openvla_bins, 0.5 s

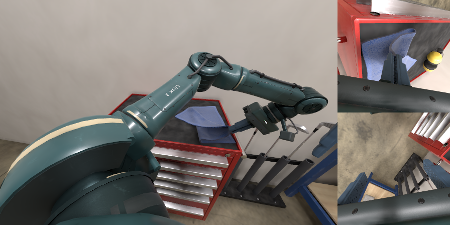R 326 100 175, 0 84 54, -57 -45 69, 110. L 257 67 449, -59 48 64, -75 -63 -22, 4. Camera 1337, 0 -84 -54

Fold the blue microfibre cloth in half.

128 128 128 128 128 128 255 138 148 138 131 118 142 46
